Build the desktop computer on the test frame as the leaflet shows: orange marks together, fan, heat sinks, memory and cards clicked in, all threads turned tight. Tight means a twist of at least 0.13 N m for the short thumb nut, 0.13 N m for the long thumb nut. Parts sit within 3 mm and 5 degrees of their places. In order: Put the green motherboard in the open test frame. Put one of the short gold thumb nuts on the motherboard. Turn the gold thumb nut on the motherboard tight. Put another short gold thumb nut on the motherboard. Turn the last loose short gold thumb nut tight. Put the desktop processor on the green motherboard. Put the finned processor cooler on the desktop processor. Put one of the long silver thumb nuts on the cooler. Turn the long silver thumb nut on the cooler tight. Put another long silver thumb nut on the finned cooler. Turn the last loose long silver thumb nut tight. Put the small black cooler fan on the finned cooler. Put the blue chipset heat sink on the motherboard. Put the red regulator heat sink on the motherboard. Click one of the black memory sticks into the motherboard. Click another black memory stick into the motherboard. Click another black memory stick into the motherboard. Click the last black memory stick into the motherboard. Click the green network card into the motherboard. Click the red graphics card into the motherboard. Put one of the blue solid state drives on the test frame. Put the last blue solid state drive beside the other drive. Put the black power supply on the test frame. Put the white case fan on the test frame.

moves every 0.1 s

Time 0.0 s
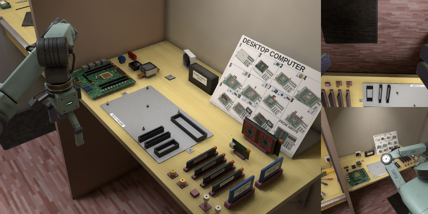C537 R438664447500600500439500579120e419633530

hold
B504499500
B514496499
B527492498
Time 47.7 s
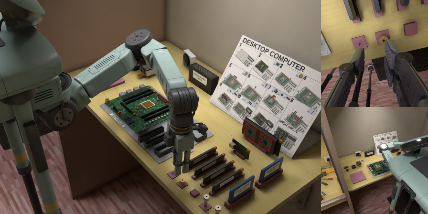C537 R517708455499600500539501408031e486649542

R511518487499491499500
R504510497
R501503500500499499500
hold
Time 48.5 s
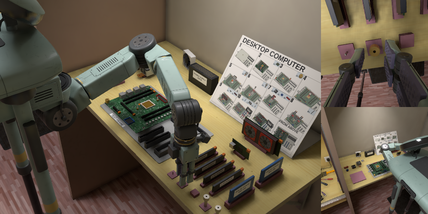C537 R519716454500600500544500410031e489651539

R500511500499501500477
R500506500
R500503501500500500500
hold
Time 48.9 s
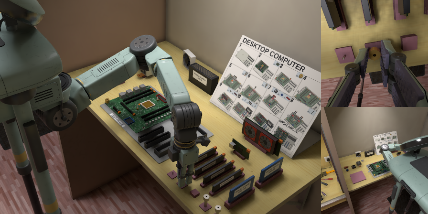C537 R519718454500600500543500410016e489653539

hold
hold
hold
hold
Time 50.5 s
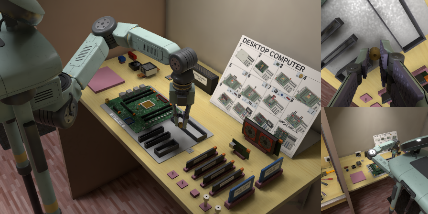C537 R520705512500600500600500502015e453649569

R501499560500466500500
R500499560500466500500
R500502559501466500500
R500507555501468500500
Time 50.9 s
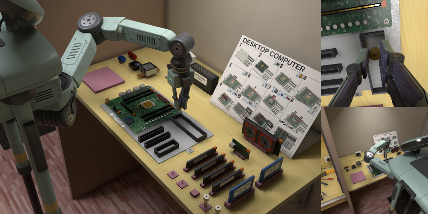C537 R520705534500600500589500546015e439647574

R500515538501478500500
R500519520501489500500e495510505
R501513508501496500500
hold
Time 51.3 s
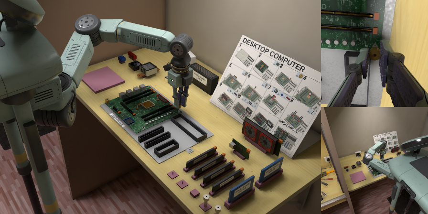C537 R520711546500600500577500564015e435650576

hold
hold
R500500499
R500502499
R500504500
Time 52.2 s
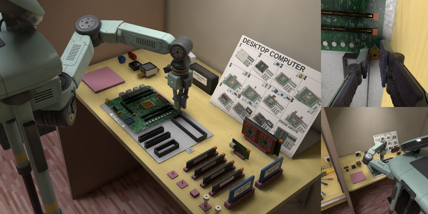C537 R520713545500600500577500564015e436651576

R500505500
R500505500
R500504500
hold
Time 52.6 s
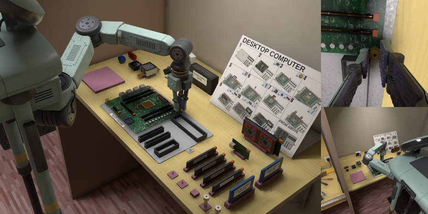C537 R520715545500600501577500564015e436651576

hold
R500501500500525500505
R500500500500550499500
R500500500500559499500
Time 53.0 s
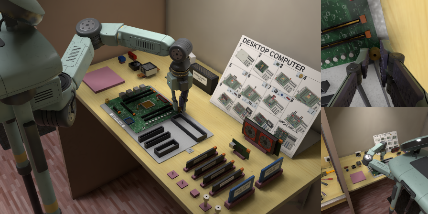C537 R520715546501600501597499523016e435654577

R500500500500560500500
R500500500500561500500
R500500500500560500500
R500500500500561500500e501517504
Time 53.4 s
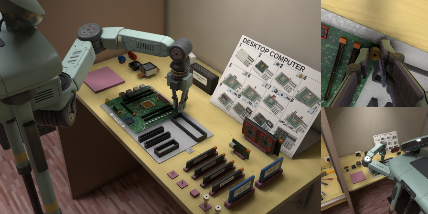C537 R520715546501600500585500447016e436659578

R500500500500561500500
R500500500500560500500
R500500500499561500500
R501500500499560500500
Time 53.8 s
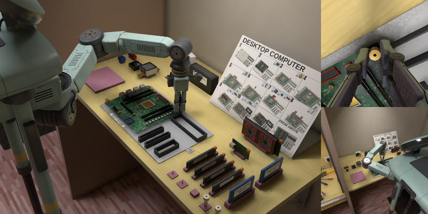C537 R520715546500600499501499400016e437665579

R501500500500561500500
R501500500500561500500
R501500500500561500500e501501500
R501500500500560500500e501495499
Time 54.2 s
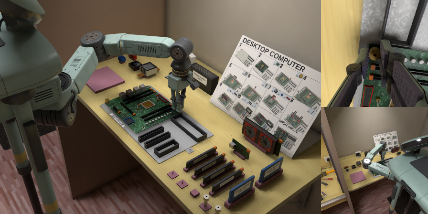C537 R521715546500600499429499429016e438668579

R501500500500560500500
R501500500500560500500
R501500499500560500500e500498500
R500500499500560500500e499491499
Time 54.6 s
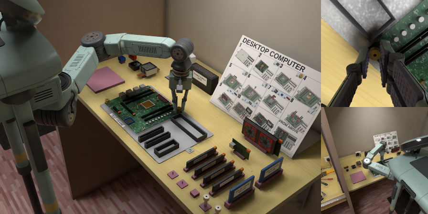C537 R521715546499600500402499522016e439668579

R500500499500560500500
R500500499500560500500
R500500499500560500500e502504500
R500500499500561500500e499492499
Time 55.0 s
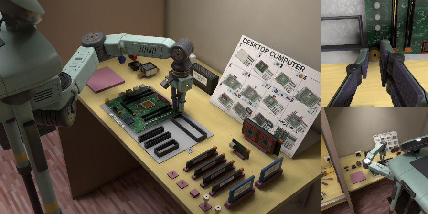C537 R521715545499600501456499590016e439668579

R500500499500557500510
R500500500500535500508
R500500500500513500500
hold
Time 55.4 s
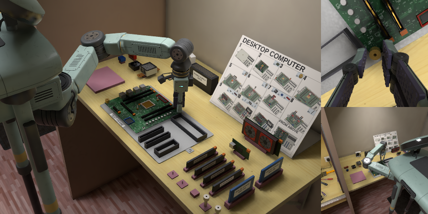C537 R521715545500600501498499600024e438667579

R500500500500496500500
R500500500500475500500
R500500501500452500500
R499500501500442500500
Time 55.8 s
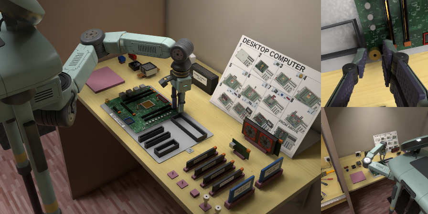C537 R521715546499600501452499588024e438665579

R500500500500441500500
R500500500499441500500
R500500500500440500500
R500500500500439500500
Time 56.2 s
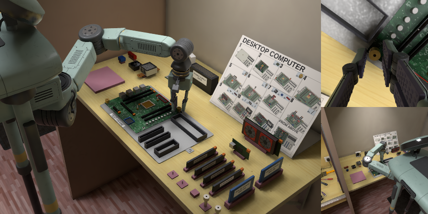C537 R521715545499600500402499517024e437661578

R500500500500439500500
R500500501500441500500
R500500500500441500500
R500500500500440500500
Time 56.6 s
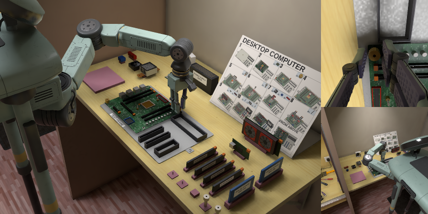C537 R521715546499600499424499435024e436655577

R500499500500438500500
R499500500500440500500e497495499
R500500500500439499500
R500500500500439499500e498499500
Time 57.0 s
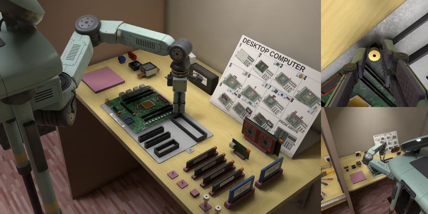C537 R520715546501600499494499400024e435650576

R500499500500441500500e500503501
R500500500499440500500e500500500
R501500500500441500500e501503501
R500500500500439500500
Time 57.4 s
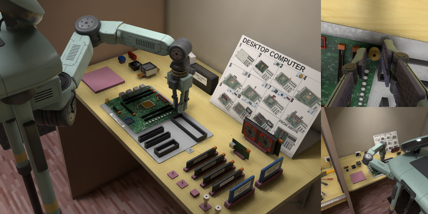C537 R521715545501600500580499440024e435651576

R500500500500439500500e501500500
R500500500500439500500e501501500
R500500500500440500500
R500500500500439500500e502501500
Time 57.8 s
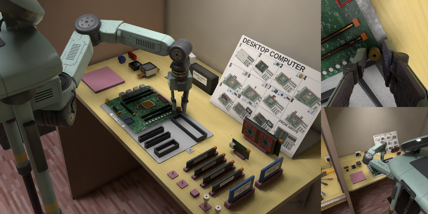C537 R520715546501600501597499526024e435650576

R500499500500443500487
R500501500499465500500e501501500
R500500500500487500500
hold
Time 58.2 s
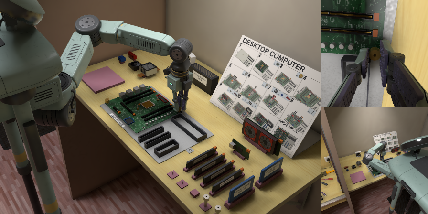C537 R520715545500600501577499564016e435650576

hold
hold
R500500500500504500500
R500500500500525500500
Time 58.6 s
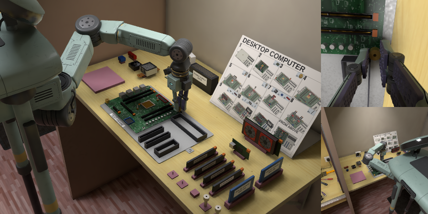C537 R520715545500600501581499559016e435650576

R501500500500548500500
R501500500500559500500
R501500500500559500500
R501500500500560500500
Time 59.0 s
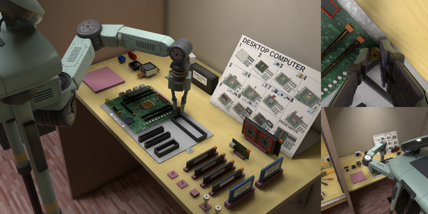C537 R520715546500600501597500478016e436656577

R501500500500559499500e501518504
R501500500499560499500
R501500500499561500500
R501500499500561500500
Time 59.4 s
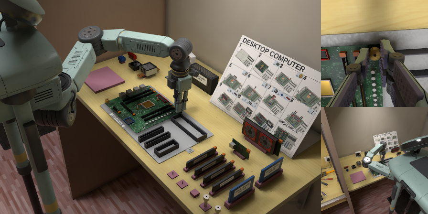C537 R520715546500600500543499410016e436662579

R501500499500560499500
R501500499500560499500
R500500499500561500500
R500500499500561500500
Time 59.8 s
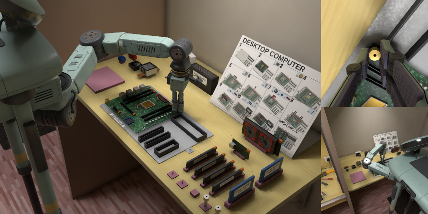C537 R521715546500600500457500410016e437667579

R500500499500560500500
R500500499500560500500e501501500
R500500499500560500500e501495499
R500500499500560500500
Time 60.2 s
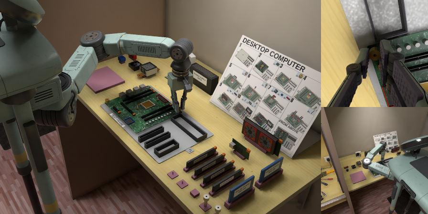C537 R521715546500600500403500476016e438668579

R500500499500561501500
R499500499500562501500e502496499
R499500500500561500500e499492499
R499500500500560500500
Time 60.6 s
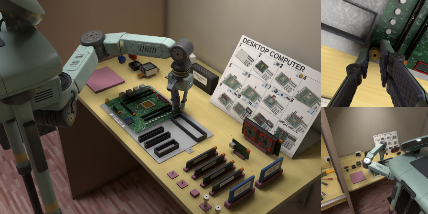C537 R521715546499600500422499562016e438667579

R499500500500559500500
R500500500500560500500
R500500500500556500510
R500500500500536500508
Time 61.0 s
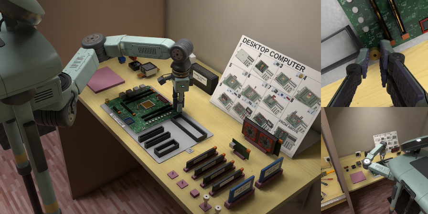C537 R521715546500600501493499600018e439670580

hold
hold
hold
hold
R500500500500475500500
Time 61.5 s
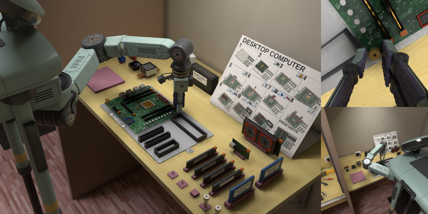C537 R521715545500600501494499600024e439670580

R500500500500450500500
R500500501500440500500
R500500501500439500500
R500500500500439500500
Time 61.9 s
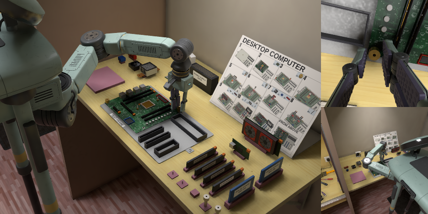C537 R521716546499600500419499559024e438667579

R500500499500441500500
R500499500500439500500
R500500500499440500500
R500500500499439500500
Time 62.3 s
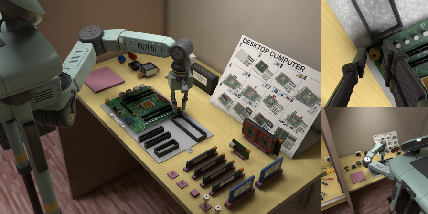C537 R520715546499600499401499484024e437662579

R500500500500440500500
R500500500500439500500
R500500500500441500500
R500499500500440500500
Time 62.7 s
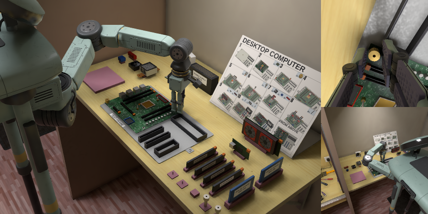C537 R521716545500600499461499408024e436656577

R500500500500439500500e497487497
R500500500500441500500
R500500500500441500500e498490497
R500500500500440500500e499499500
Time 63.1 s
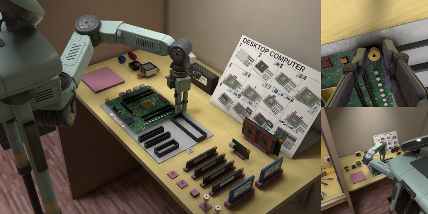C537 R521716546501600500547499412024e435650576

R500500500500439500500
R500500500500440500500e500502501
R500499500500440500500e500503501
R500500500500440500500e501501500
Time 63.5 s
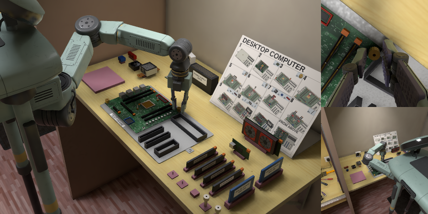C537 R521715546501600500598499481024e435651576

R500500500500441500500e501501500
R500500500500439500500
R500500500500444500487e501489496
R500500500500464500500
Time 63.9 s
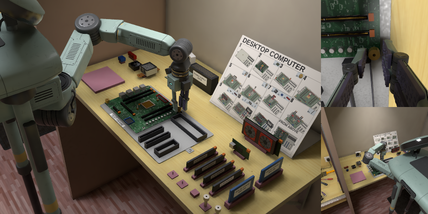C537 R521715545500600501580499560023e435648575

hold
hold
R500499501500500500500
hold
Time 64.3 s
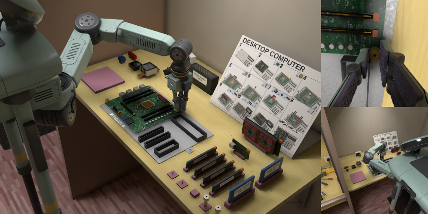C537 R520716545500600501577499564016e435648575

R500499501500504500500
R500499500500525500500
R500499500500548500500
R501499500500559500500
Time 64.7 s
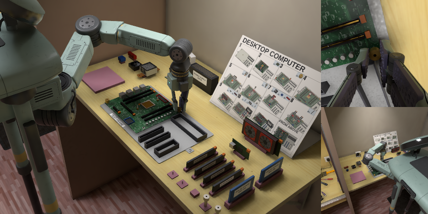C537 R520716545500600501594500533016e435651576

R501499500500560499500
R501499500500560499500
R501499500500561499500
R501499500500561499500e502518504
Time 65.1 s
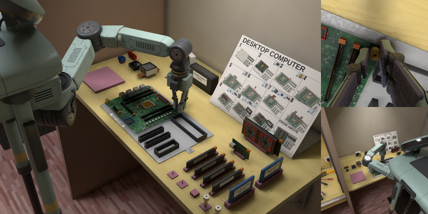C537 R520716546501600500579500438016e436657578

R501499500500560499500
R501499500500561500500
R501499499500560500500
R501499499499560499500
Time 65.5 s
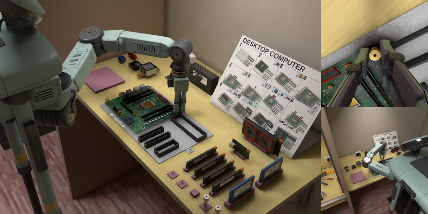C537 R520716546500600500501500400016e437663579

R500499499499561499500
R500499499500561500500
R500499499500562500500
R500500499500561500500
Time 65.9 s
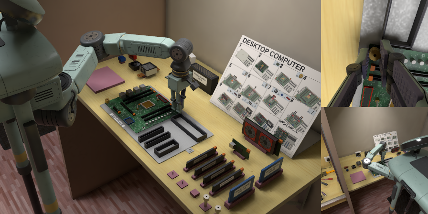C537 R521716546500600499430500429016e438667579

R500500499500561500500e501501500
R500500499500561500500e501495499
R500500499500560500500
R499500499500561500500
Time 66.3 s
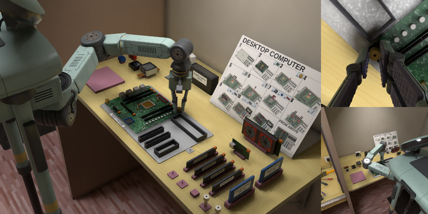C537 R521716546500600500401500511016e438668579

R499500500500560500500e502498499
R499500500500560501500e499491499
R499500500500561500500
R500500500500561500500
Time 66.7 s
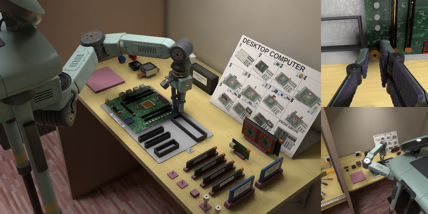C537 R521716545500600500456500590016e438667579

R500500500500556500510
R500500500501536500508
hold
R500500500500502500500
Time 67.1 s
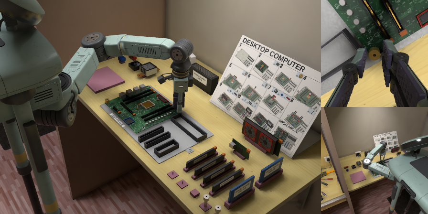C537 R521716546500600501498499600024e439669579

R500500500499496500500
R500500500500475500500
R500500500500452500500
R500500500500442500500
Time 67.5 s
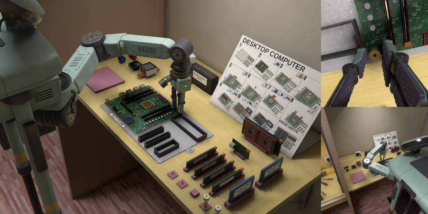C537 R521716546499600501453499588024e438668579

R500500500500441500500
R500500500499439500500
R500500501499439500500
R500500500500440500500
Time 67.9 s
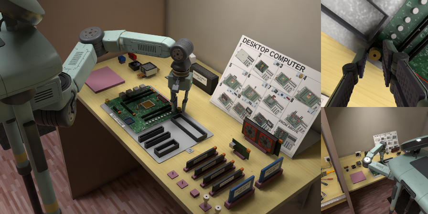C537 R520716546499600499402499518024e437663579

R500500500500439500500
R500500500500440500500
R499500500500440500500
R500500500500440500500
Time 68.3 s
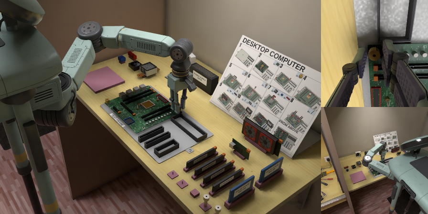C537 R520716546500600499417499444024e436658578

R500500500500439500500
R500500500500440500500
R500500500500440500500
R500500500500441500500e498493498
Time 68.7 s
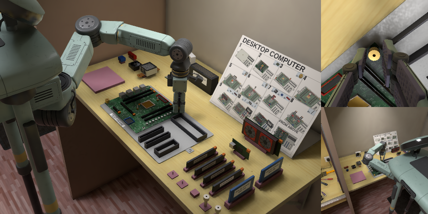C537 R520716546500600500505500400024e435651576

R500500500500440499500e499502501
R500500500500440499500
R500500500500441500500e500500500
R501500500500441500500e501501500
